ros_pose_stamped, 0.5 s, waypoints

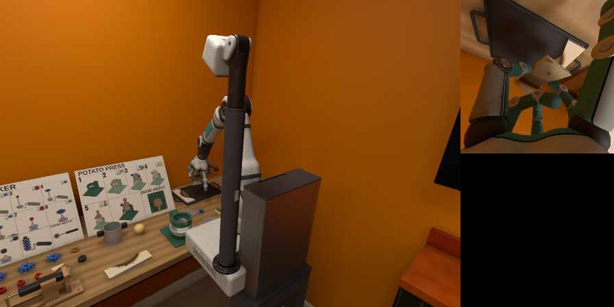R 611 -105 131, 33 -1 -94, 41 90 14, 46, tips 0 -29 145, 112 -37 129, 17 26 148, -19 27 149, 20 6 93. Base. Camera -554 590 767, 74 -59 -34, -61 -79 5
pose: {position: {x: 0.6111, y: -0.1049, z: 0.1315}, orientation: {x: 0.220, y: 0.961, z: 0.035, w: 0.165}}
gripper: {position: 0.0458}
thumb: {thumb_x: 0.0000, thumb_y: -0.0289, thumb_z: 0.1446}
index: {index_x: 0.1116, index_y: -0.0365, index_z: 0.1293}
middle: {middle_x: 0.0173, middle_y: 0.0257, middle_z: 0.1482}
ring: {ring_x: -0.0189, ring_y: 0.0269, ring_z: 0.1487}
little: {little_x: 0.0198, little_y: 0.0065, little_z: 0.0933}
base: {forward: 0.0000, left: 0.0000, turn_left: 0.000}

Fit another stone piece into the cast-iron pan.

pose: {position: {x: 0.6725, y: -0.0781, z: 0.0882}, orientation: {x: -0.024, y: 0.997, z: 0.067, w: 0.019}}
gripper: {position: 0.0309}
thumb: {thumb_x: 0.0000, thumb_y: -0.0232, thumb_z: 0.1425}
index: {index_x: 0.1118, index_y: -0.0366, index_z: 0.1291}
middle: {middle_x: 0.0160, middle_y: 0.0211, middle_z: 0.1467}
ring: {ring_x: -0.0182, ring_y: 0.0230, ring_z: 0.1478}
little: {little_x: 0.0197, little_y: 0.0065, little_z: 0.0933}
base: {forward: 0.0000, left: 0.0001, turn_left: 0.000}
